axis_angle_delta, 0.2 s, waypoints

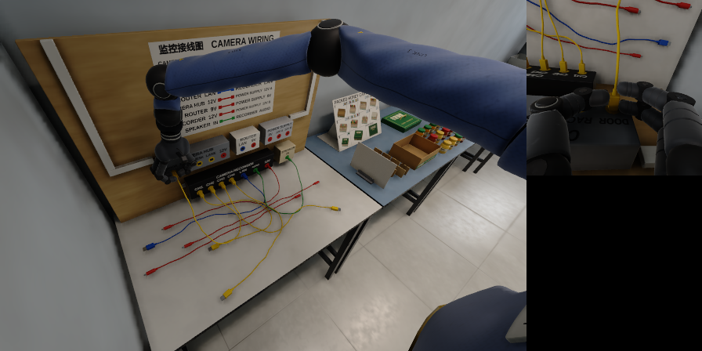R 945 -38 213, 10 7 -99, 8 99 7, 11, tips 0 -18 158, 15 13 159, -15 18 160. Base. Camera 288 185 822, 51 -53 -68, -68 -73 6

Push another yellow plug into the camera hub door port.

position: -0.1 0.0 0.0; gripper: 2.6; thumb: 0.0 -0.7 0.0; index: 0.0 1.1 0.1; middle: 0.0 0.6 0.0
base: 0.0 0.0 0.0
